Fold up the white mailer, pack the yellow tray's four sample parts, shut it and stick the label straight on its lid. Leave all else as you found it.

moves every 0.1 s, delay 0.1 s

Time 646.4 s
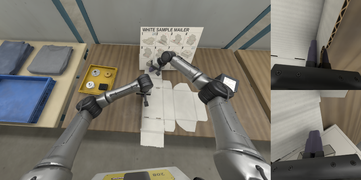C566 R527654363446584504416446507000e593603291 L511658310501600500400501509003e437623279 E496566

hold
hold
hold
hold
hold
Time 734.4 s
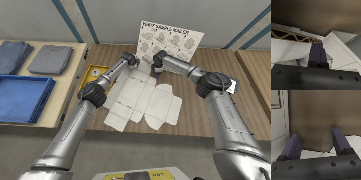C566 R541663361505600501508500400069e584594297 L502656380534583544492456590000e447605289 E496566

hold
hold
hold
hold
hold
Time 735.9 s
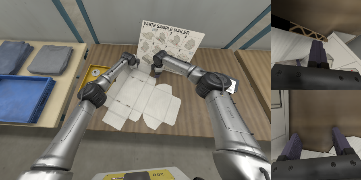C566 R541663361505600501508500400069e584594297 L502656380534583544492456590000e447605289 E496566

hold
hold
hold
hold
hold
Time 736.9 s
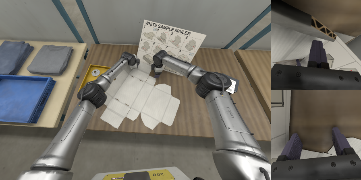C566 R541663361505600501508500400069e584594297 L502656380534583544492456590000e447605289 E496566

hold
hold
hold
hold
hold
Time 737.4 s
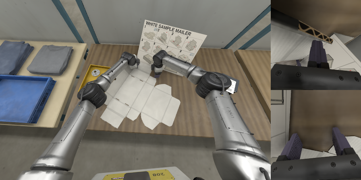C566 R541663361505600501508500400069e584594297 L502656380534583544492456590000e447605289 E496566

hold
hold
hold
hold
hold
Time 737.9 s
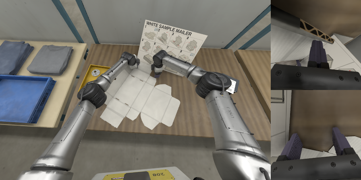C566 R541663361505600501508500400069e584594297 L502656380534583544492456590000e447605289 E496566

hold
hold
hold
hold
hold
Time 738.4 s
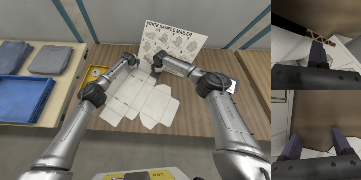C566 R541663361505600501508500400069e584594297 L502656380534583544492456590000e447605289 E496566

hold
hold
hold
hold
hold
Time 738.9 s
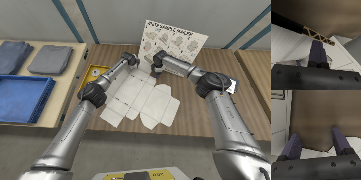C566 R541663361505600501508500400069e584594297 L502656380534583544492456590000e447605289 E496566

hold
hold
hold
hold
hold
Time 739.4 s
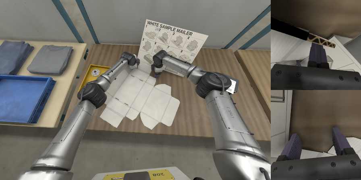C566 R541663361505600501508500400069e584595297 L502656380534583544492456590000e447605289 E496566

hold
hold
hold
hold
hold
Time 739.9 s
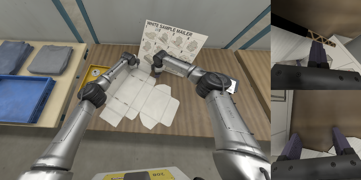C566 R541663361505600501508500400069e584594297 L502656380534583544492456590000e447605289 E496566

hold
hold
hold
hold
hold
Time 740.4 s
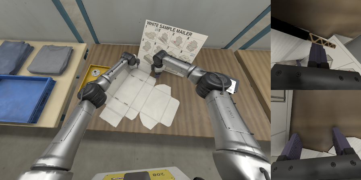C566 R541663361505600501508500400069e584594297 L502656380534583544492456590000e447605289 E496566

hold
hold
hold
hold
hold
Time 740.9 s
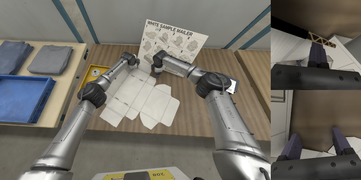C566 R541663361505600501508500400069e584595297 L502656380534583544492456590000e447605289 E496566

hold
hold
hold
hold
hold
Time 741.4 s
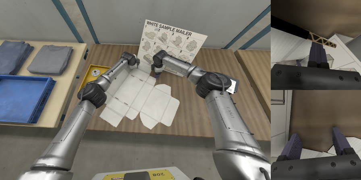C566 R541663361505600501508500400069e584594297 L502656380534583544492456590000e447605289 E496566

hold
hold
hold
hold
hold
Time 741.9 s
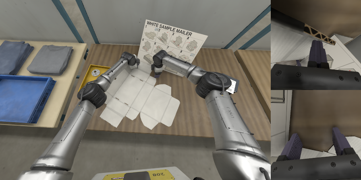C566 R541663361505600501508500400069e585594297 L502656380534583544492456590000e447605289 E496566

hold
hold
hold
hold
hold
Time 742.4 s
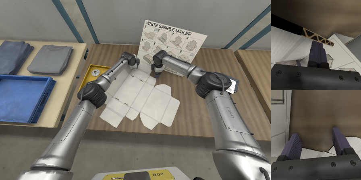C566 R541663361505600501508500400069e584595297 L502656380534583544492456590000e447605289 E496566

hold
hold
R499500500
hold
hold
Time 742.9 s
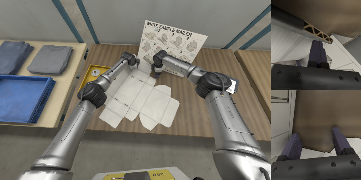C566 R541663361505600501508500400069e584595297 L502656380534583544492456590000e447605289 E496566

hold
hold
hold
hold
hold
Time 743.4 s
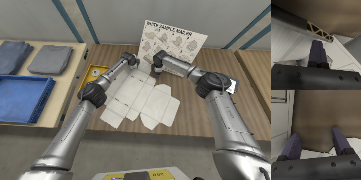C566 R541663361505600501508500400069e584595297 L502656380534583544492456590000e447605289 E496566

hold
hold
hold
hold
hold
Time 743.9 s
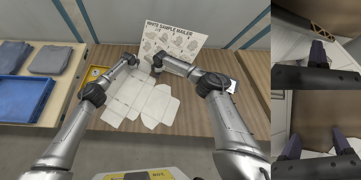C566 R541663361505600501508500400069e584595297 L502656380534583544492456590000e447605289 E496566

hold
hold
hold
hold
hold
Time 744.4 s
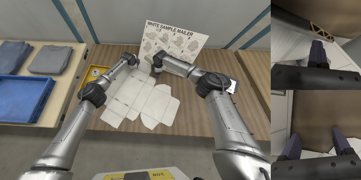C566 R541663361505600501508500400069e584595297 L502656380534583544492456590000e447605289 E496566

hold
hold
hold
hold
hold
